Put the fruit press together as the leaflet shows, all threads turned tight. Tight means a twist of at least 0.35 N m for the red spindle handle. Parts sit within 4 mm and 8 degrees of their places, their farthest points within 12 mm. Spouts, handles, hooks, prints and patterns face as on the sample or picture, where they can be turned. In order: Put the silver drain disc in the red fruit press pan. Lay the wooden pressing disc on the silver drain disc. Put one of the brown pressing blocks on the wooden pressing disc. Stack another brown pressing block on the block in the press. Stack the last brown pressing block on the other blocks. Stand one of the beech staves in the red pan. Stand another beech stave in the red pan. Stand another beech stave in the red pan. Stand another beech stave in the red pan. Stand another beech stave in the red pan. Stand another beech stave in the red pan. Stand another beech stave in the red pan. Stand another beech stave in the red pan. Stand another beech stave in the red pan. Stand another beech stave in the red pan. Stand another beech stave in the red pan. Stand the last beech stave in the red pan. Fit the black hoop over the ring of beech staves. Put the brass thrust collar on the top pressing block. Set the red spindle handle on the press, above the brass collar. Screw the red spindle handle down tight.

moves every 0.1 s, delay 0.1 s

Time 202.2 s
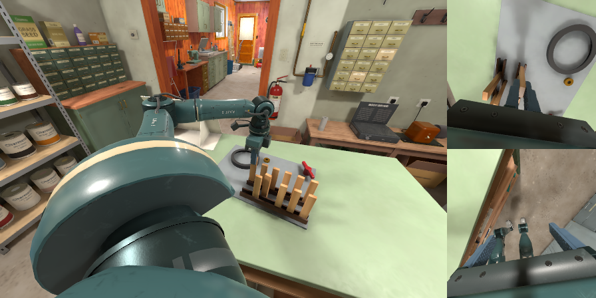C536 R597583232500600500547500412110e595507159 L530602373501600500549500587011e456548357 E563535

L472478514500512500500
L459485520500518500500
L450490525500523500500
Re500500499 L445492527500525500500e465494482
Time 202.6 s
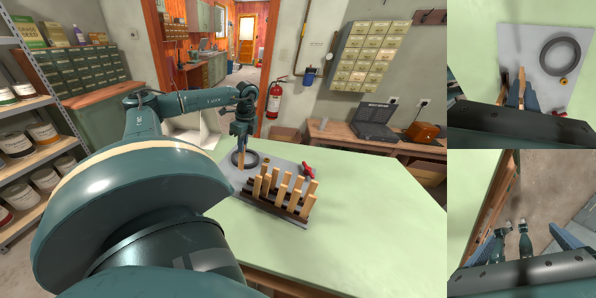C536 R597583232500600500547500412110e595507159 L515594380501600500567499574011e447544353 E563535

L444493527500526500500
L445493526500526500500
L444493527500526501500
L445492527501525501500
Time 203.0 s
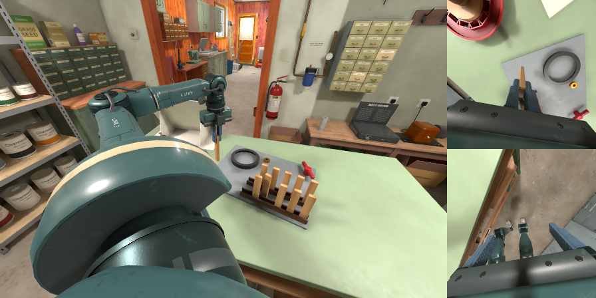C536 R597583232500600500547500412110e596507159 L490590392502600500590499543011e433542345 E563535

L444492527501526500500
L444493527500526500500
L444493527500526501500e494501494
L445492527501526501500e498504498
